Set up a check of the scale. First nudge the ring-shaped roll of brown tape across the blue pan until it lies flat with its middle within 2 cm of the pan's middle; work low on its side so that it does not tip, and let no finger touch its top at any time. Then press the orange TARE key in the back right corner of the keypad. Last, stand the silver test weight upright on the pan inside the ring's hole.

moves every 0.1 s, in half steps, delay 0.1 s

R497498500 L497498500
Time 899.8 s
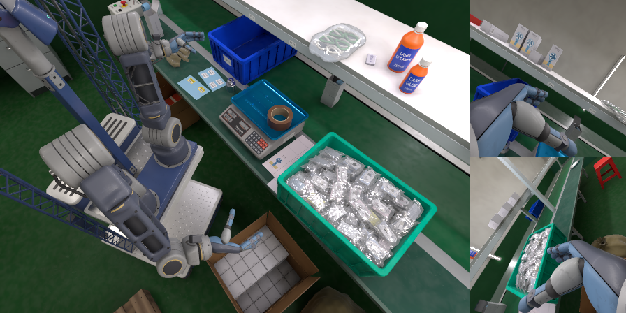C558 R497673302559502581574540445081t513490603i518589604m503590605r489590602e414601318 L453655482596511474473506404081t513510603i518411604m503411605r489410602e418599414

Rt506503501i500503499m500501500
Rt531522501i501508497m500508499r500503499 L499500501
Rt549548489i503521488m500519496r499511496 L499500501
Rt544570472i504527481m500530487r497524487
Rt513577460i504524481m500530483r496526483
R499498501t491557467i502515486m500517489r497519486
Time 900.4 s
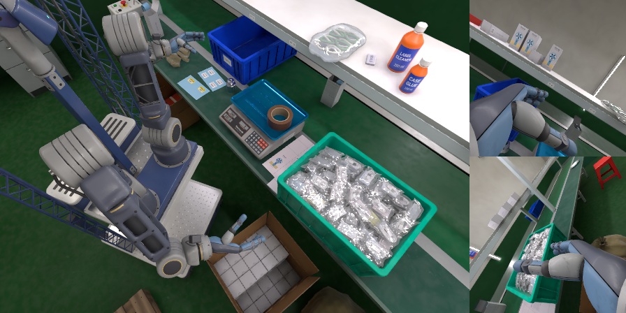C558 R496673302559502581573540445066t559528597i520607595m503607602r489601598e414601318 L453655482596511474473506404081t513510603i518411604m503411605r489410602e418599414

Rt483532480i501503497m501508493r498508494
Rt488511495i499497503
Rt494496504i494477518m500482511r500489508
Rt493482510i492450524m499437512r502457516
Rt484470510i493432518m501415484r505424497
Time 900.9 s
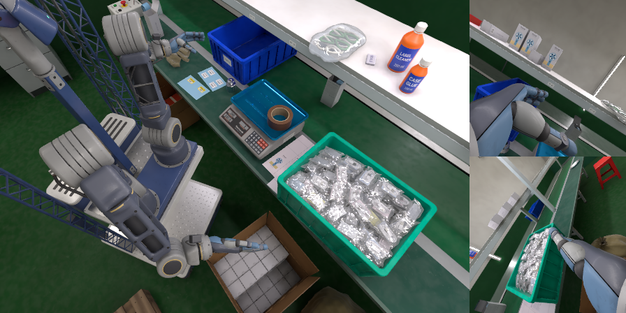C558 R497672302559502581573540445022t550584565i521614589m504623591r485617587e414601318 L453655482596511474473506404081t513510603i518411604m503411605r489410602e418599414

Rt474462502i497445507m502432465r506428466
Rt476469495m502468464r505455458
Rt483479495r502486470
Rt491489496i500496499m500498494
Rt496495499m500499495r500500495
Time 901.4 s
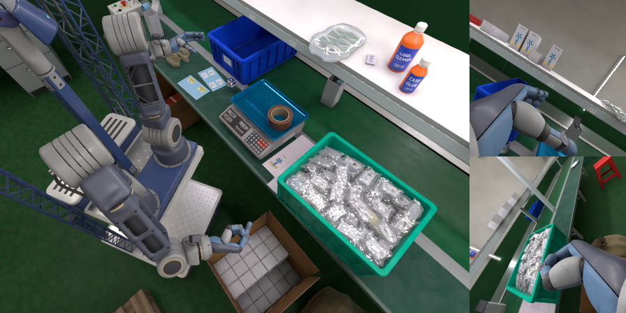C558 R497672302559502581573540445000t523542570i514547606m505537567r492534561e414601318 L453655482596511474473506404081t513510603i518411604m503411605r489410602e418599414

R500500506499498499500t498497499i501495498
R503502511497496497500
R508506524491494495500r500500499
R514512538487490490500i500499500
R520516555484486488500
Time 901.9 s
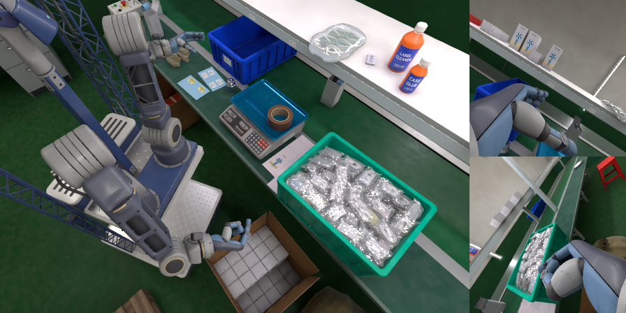C558 R498673305557503582576537446000t518537568i515540604m505536563r492534556e415602318 L453655482596511474473506404081t513510603i518411604m503411605r489410602e418599414

R524520567478482485500
R527522576476480482500i500499500
R527522576476480482500
R527524576477480484500
R527522576477480484500
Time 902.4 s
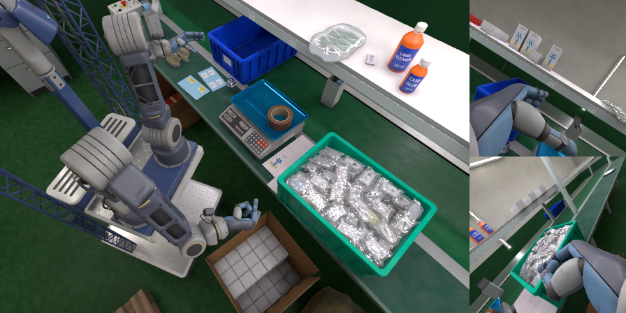C558 R504679323544513589588515454000t518537568i515540605m505536562r492534556e424604317 L453655482596511474473506404081t513510603i518411604m503411605r489410602e418599414

R529522577476480482500
R527522579476480482500
R527522579476478482500
R527522576476478482500
R527522576476480482500
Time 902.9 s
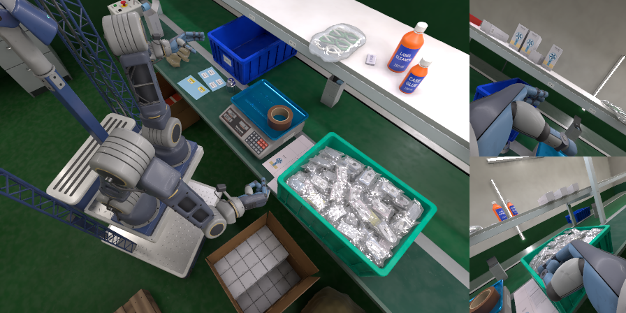C558 R512686344530527591596492471000t518537568i515540605m505536562r492534556e435608320 L453655482596511474473506404081t513510603i518411604m503411605r489410602e418599414

R527522576476482482500
R526520577477480484500
R526522577477480484500
R526522577476480482500
R527520576476480482500
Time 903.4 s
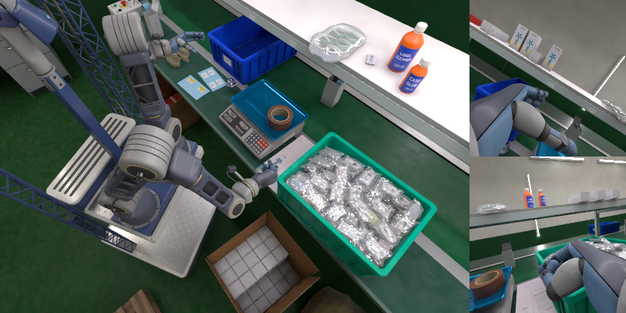C558 R519693364518544588596473494000t518537568i515540605m505536562r492534556e445613326 L453655482596511474473506404081t513510603i518411604m503411605r489410602e418599414

R526520577476480482500
R527522579476480482500
R527522579476480482500
R526522577476480482500
R524522579476480482500
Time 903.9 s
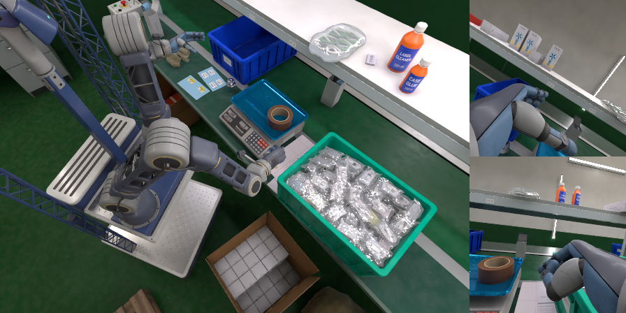C558 R527700385511561579589459520000t518537568i515540605m505536562r492534556e453619335 L453655482596511474473506404081t513510603i518411604m503411605r489410602e418599414

R526520577477480484500
R526522577477480484500
R526522577476482482500
R523520572477482484500
R517514560481484488500
